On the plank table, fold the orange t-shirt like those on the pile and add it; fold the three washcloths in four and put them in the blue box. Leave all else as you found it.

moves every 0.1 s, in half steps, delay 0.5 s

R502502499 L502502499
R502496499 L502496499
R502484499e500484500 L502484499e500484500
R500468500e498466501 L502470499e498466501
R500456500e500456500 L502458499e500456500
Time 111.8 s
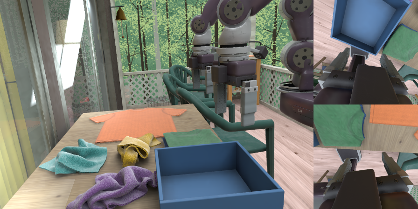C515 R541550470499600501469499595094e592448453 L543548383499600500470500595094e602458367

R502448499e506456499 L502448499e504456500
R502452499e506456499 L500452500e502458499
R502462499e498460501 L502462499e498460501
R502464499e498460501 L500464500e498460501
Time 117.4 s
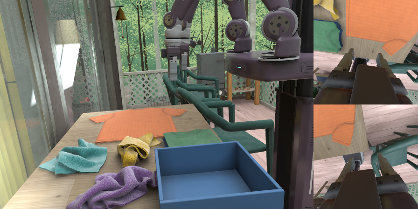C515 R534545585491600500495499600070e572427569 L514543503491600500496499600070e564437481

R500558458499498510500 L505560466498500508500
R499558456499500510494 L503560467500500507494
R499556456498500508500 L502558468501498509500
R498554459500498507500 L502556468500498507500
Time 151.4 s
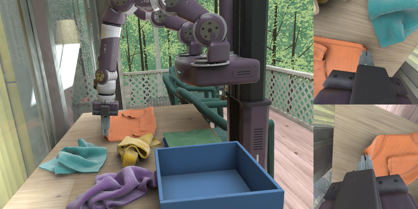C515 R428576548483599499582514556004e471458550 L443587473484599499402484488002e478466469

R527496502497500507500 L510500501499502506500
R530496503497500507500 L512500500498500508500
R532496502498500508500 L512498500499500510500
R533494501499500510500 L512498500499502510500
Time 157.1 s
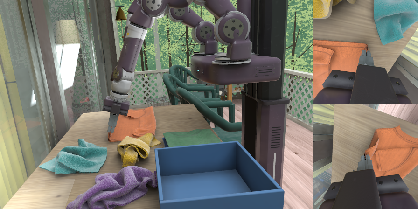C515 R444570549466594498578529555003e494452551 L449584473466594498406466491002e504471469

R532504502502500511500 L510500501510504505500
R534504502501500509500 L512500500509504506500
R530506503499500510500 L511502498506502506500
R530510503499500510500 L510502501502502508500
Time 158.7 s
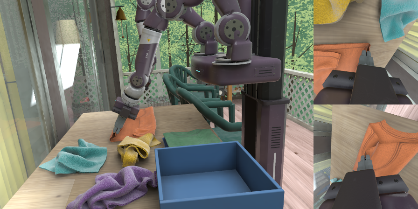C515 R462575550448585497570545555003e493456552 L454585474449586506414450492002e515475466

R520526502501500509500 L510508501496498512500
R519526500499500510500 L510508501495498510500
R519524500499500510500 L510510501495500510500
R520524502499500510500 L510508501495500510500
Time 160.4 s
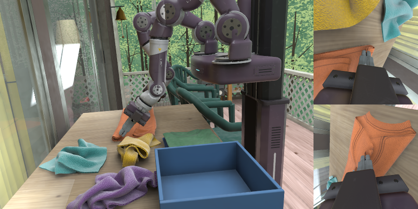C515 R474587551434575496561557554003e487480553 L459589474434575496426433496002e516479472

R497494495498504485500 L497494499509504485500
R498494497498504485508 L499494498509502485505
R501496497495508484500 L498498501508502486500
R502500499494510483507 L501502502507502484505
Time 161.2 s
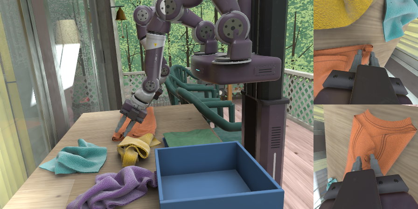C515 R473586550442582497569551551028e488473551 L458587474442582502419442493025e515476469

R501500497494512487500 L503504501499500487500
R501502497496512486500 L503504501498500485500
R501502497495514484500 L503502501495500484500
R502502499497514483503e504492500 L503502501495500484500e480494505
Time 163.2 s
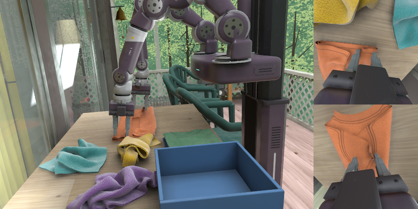C515 R472587548486599499599514509051e490461549 L459589474485599499401485494036e505474469

R510504501502500473500 L506476499502508499500
R513504502503500475500 L507478500502508499503
R520504502501500483500 L509484499498516501500
R529502501500500493500 L515490498497522502500
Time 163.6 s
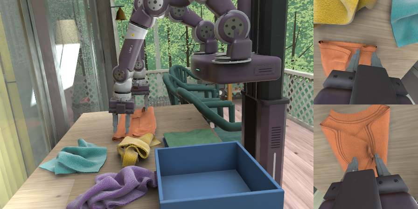C515 R473588548497600500599503510051e489461549 L459586474486599500401486497036e505472468

R534502502501500497500 L516492499497524502500
R534502502 L516492499497526502500
R533502501499500498500 L516494499497526502500
R533500501 L516494499497526502500
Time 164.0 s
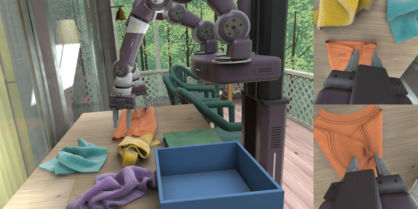C515 R476588548517599501598483510051e487465549 L461581474486599502401486504039e507467467

R533502503501500497500 L516492499497526502500
R532500502501498497500 L518494498497526502500
R517488497498492501500 L516496499496528505500
R500474493496484505497 L518500498495530508503
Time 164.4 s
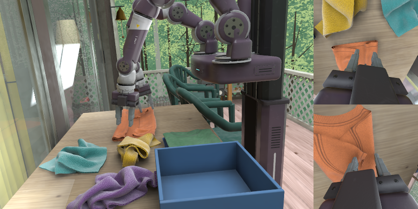C515 R483588549519598501598481510051e488464549 L464579474485599502404484523039e510464467

R494470490497480507497 L519500500495530510500
R491470489497480507500 L519500500494528509500
R491470489495480508500 L519502500495530508500
R492470491495480508500 L519502500495530508500
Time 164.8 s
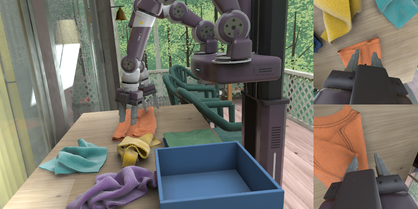C515 R489588549520598501597480511051e488463549 L467577474483598503411483542039e512462467

R492470491497480507500 L518500498494530509500e520498497
R490470487497478507500e516484495 L519500500495530510500e535506495
R477476474497474507500 L519502500494530509500e531506497
R460480461497470507500e508492486 L519504500493530507503e506496501
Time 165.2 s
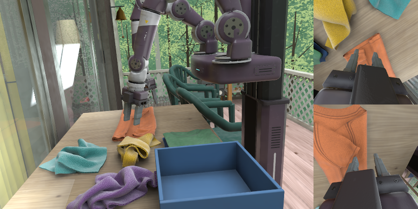C515 R487581547515599501595485526048e492457548 L471577474477597503424480562042e515460467

R452484457498470504500e508496474 L519504500491530508500e495492503
R452484457498468504500e505498474 L519504500491530508500
R454484456499468506500e503500475 L519504500491530508500
R454482456497468507500e502500477 L521504499491530508500
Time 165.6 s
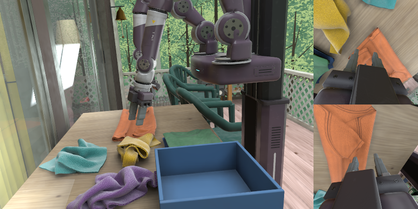C515 R485574544509600501590491542048e497450547 L475577474471596504442479579042e520459466

R454482456496468505500e500502481 L521504499491528508500
R454484456498468504497e499506479 L519504500490528506500
R454484456498468504497e498506482 L519504500490530506500
R458484458498470504500e498506485 L519504500491528508500
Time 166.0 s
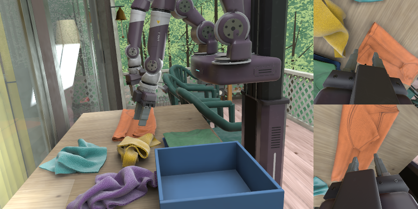C515 R474570535506600501578495562048e498449541 L478577474467594505463482591045e521458467

R473490475498482504500e498504489 L512502500494518506500
hold
hold
hold
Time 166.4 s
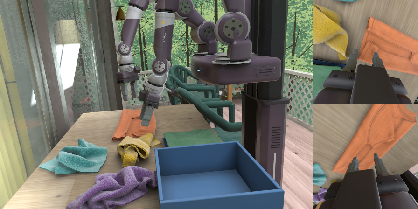C515 R464566525502600501561498579045e498450536 L482578474462592506485487598045e523458467

hold
hold
hold
R498508473500490500500
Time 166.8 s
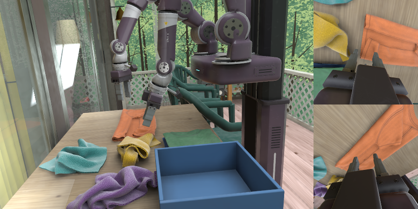C515 R459564520501600500552500586045e498451534 L484578473460591507497491600045e525459466

R493512446501480502500
R490514434503478501500
R491514435502478499500
R492516437500478500500
R492516437501478502500
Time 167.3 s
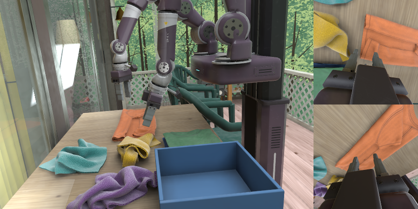C515 R459564520500600500551500586045e498451534 L484578473460591507496491600045e524459466

R491514435501476502500
R491514435500476500500
R492514437500478500500
R493516439501478502500
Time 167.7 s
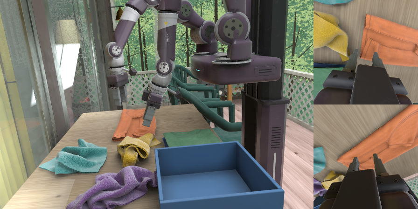C515 R457567506501600502536498593045e497456526 L484578473460592507496491599045e524459466

R497520445501480502500
R499526453502484499500
R500528458502486499500
R501528460501484502500
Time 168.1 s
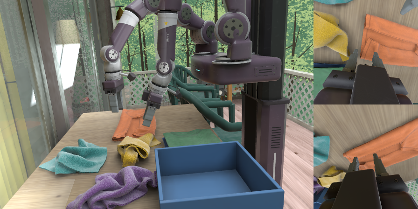C515 R455570492500600503519497598045e497463517 L484578473460592507496491600045e524459466

R503528458501484502500
R505526462502486499500
R502516477500492500500
R500506493
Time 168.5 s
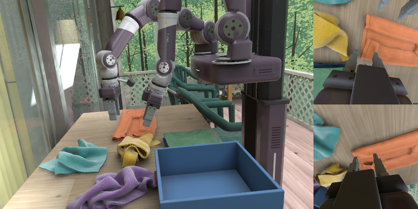C515 R454575480500600505505495600045e497472510 L484578473460592507496491599045e524459466

hold
hold
R502512499 L503512501
R502522499500500500497 L503524501500500500497
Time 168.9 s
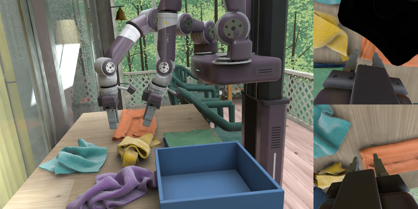C515 R454580472500600507494493600045e498482504 L484578473460592507496491599045e524459466

R502526499 L501530502
R501526497501500502500 L502530503
R503528498 L504528502
R503526498 L504528502498500501500
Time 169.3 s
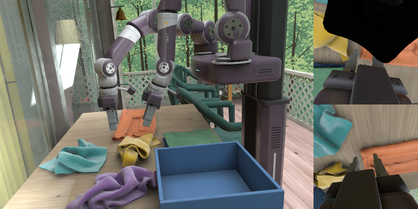C515 R454581471499600507494493600045e498483504 L484578473460591507496491599045e524459466

R502526499500500500500 L504528502
R502524499500500500497 L502526503
R502516499 L501516502501498502497
hold
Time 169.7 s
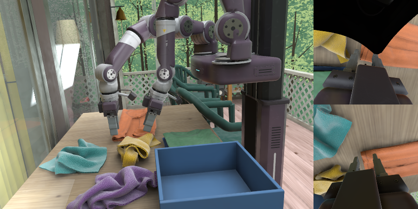C515 R454586471499600507494493600042e498488503 L485585474461592507496491599042e522464467

L503500501500500500500
hold
R501502502
L500502500
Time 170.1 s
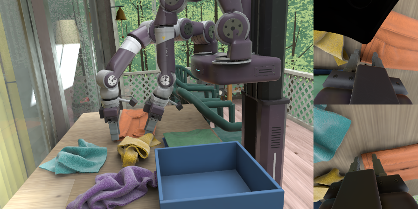C515 R455592470500600508494492600039e498493502 L485590474460592506496491600042e519469468

hold
hold
hold
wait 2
L501500502
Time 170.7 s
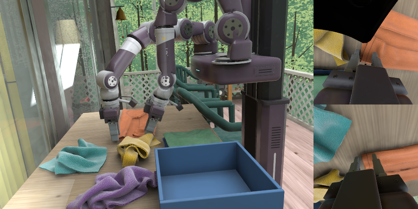C515 R454592470499600508494492600039e498494502 L485590474460591506496491600039e519470468

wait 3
R503502501
R503504501 L501504502
R503506501
R501506502 L501504502
R503506501 L500504500
R503506501 L500506500
R503508501500500500496 L501504502500500500496
R502506503 L500504504
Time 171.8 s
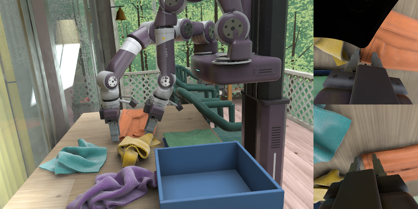C515 R455592470499600508494492600039e498494502 L485591474460591506496491600039e519470468

R501502506500500500495 L500504504498500501493
R501502506 L500504504
R501504506500500500493 L500502504500500500496
R501506506 L500502504
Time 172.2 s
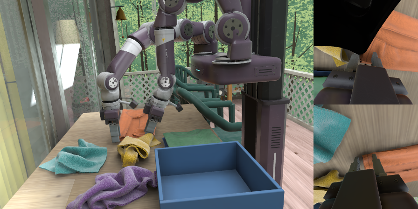C515 R455593470499600508494492600038e498495502 L484591474460591506496491600037e518470468

R500506504500500500496 L500504504500500500494
R501506506 L500504507
R501506506500500500494 L501504506500500500496
R501506506 L500506504
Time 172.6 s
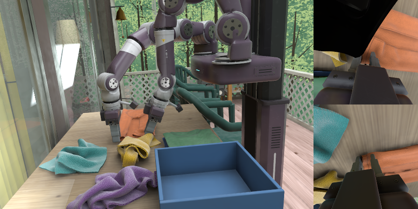C515 R455594471499600508494492600023e498495503 L484592475460591506496492600024e518471469

R500506504500500500496 L500506504500500500495
R501506506 L500504504
R501508506500500500497 L500504504500500500497
R501508506 L501506506
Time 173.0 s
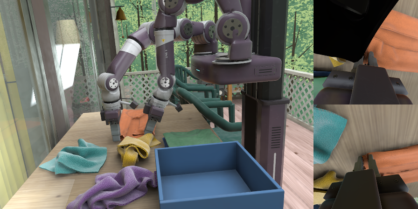C515 R455594472499600508494492600014e497495503 L484592476460591506496491600014e518471470

R501508506 L501506506
R502506508
R502506508 L502506503
L502504503
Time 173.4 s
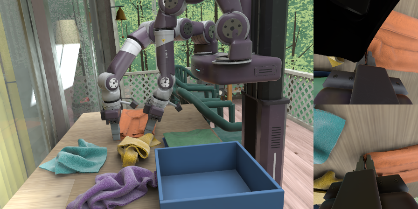C515 R455594473499600508494492600006e497494503 L484592477460591506496491600006e518471471

R502508503
L501506502
hold
hold
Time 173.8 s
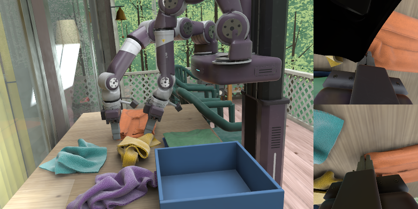C515 R455594474499600508494492600005e497493504 L484592478459591506495491600006e518471471

R502504503 L501502502
R502484508494500499500 L501486506
R502462511489500497500 L501468509497500499500
R499450514487500498500 L501456513496500500490
R502452518487500498500 L500454519
R501454521487500498500 L499456522
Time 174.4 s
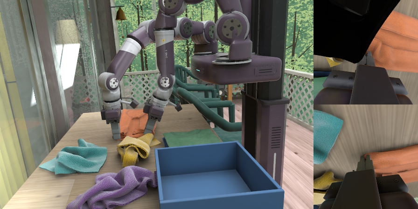C515 R455594474499600508494492600005e497493504 L484592478460591506495491600006e518471472

R500456523487500498500 L500456523498500501500
R501456528487500498495 L500458526497500499500
R500458531488500500500 L499460529497500499500
R499460533487500498500 L498460534497500499500
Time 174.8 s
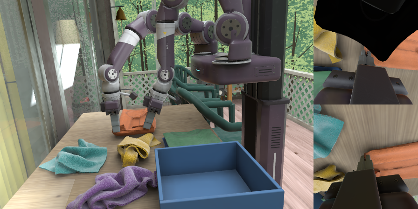C515 R455586477500600500494500600004e496483507 L484584480459591505496493600004e521465473

R500462535487500498500 L499462536496500500500
R500462538487500498500 L498464539496500500500
R501464539487500498500 L499466540497498499500
R500466542489500497500 L498468543497498499500
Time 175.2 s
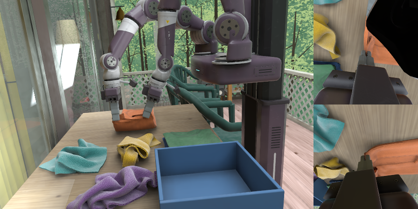C515 R455576482501600490494510599003e496471513 L484574486459591504495494600004e524456476

R500470545490500499500 L497472544496500500500
R499472548488500500500 L498474546496500500500
R500474549487500498500 L499476548496500500500
R500478549489500497500 L498478550496500500500
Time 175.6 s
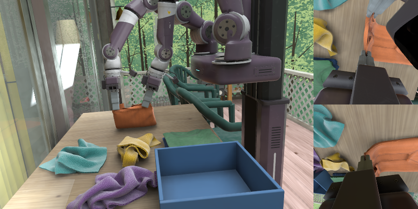C515 R454567490501598481494519598003e496461522 L483565494459591501495497600004e525448482

R498482550490500499500 L496480551496498500500
R499484552490500499500 L498484553496498500500
R499486552490500499500 L499488552496500500500
R499490552490500499500 L498490553496500500500
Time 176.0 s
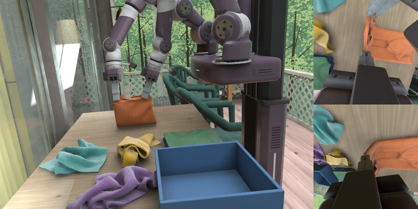C515 R454560500501596472494528596003e497454531 L483559504459591498494500600004e525442490

R500494554492500498500 L499492555496498498500
R500496554493500500500 L499496555494498499500
R498498553491500501500 L498500553
R499502552490500499500 L499504552496500500500
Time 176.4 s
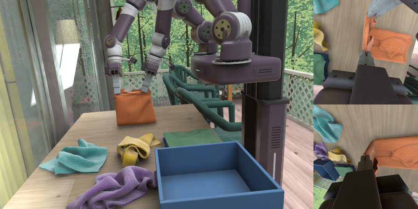C515 R453556512502594465494535593003e497450540 L483555515460591494494503600004e527440497

R499506552492500498500 L499506552494500499500
R499510552493500500500 L499510552494498499500
R498512550493500500500 L500514549496498500500
R500516549494500499500 L499516548496500500500
